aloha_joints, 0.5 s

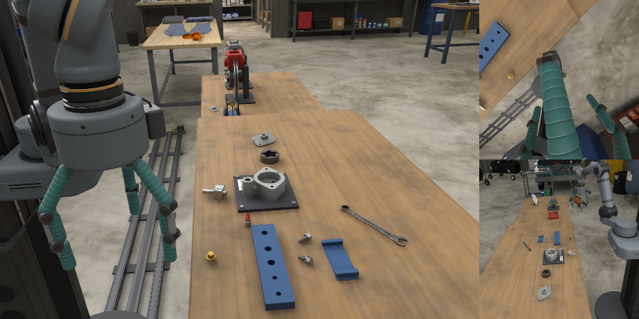R joints 55 6 12 98 -24 83 -85, 309 -414 203, 0 0 -100, 0 -100 0, 128. Torso joints 776. Base. Camera 438 -808 525, 6 89 -46, 100 -8 -3
[0.963, 0.097, 0.217, 1.704, -0.416, 1.446, -1.476, 1.00, 0.776, 0.000, 0.000, 0.000]

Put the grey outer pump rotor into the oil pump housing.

[0.965, 0.094, 0.211, 1.682, -0.429, 1.482, -1.488, 1.00, 0.723, 0.000, 0.000, 0.000]
